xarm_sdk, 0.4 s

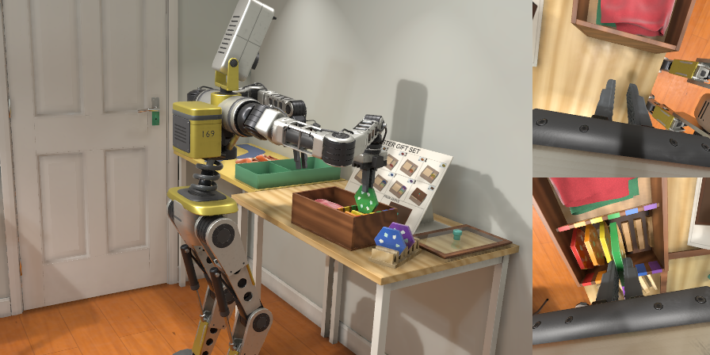R 371 -365 176, -1 0 -100, 100 6 -1, 9. L 338 -38 182, 0 -26 -97, -100 -6 1, 18. Base. Camera -922 -1793 686, 52 82 -25, 85 -53 4
right.set_servo_cartesian([370.9, -365.0, 175.8, -179.7, 0.0, 93.5])
right.set_gripper_position(70)
left.set_servo_cartesian([338.1, -37.8, 182.5, 179.4, -14.9, -86.6])
left.set_gripper_position(139)
base.move(0.0, 0.0, 0.0)

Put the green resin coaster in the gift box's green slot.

right.set_servo_cartesian([370.9, -365.2, 115.1, -179.8, 0.1, 93.5])
right.set_gripper_position(3)
base.move(0.1, 0.0, 0.0)
